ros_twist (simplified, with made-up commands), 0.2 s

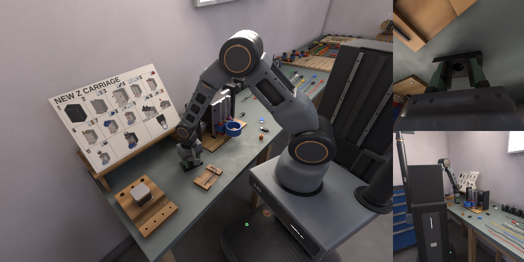R 323 -312 28, 0 -1 -100, 100 5 0, 47. Base. Camera 509 241 637, -30 -74 -61, -90 43 -8

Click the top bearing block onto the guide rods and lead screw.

twist: {linear: {x: 0.000, y: 0.000, z: 0.000}, angular: {x: 0.00, y: 0.00, z: 0.00}}
gripper: {position: 0.037}
cmd_vel: {linear: {x: 0.000, y: 0.000}, angular: {z: 0.00}}
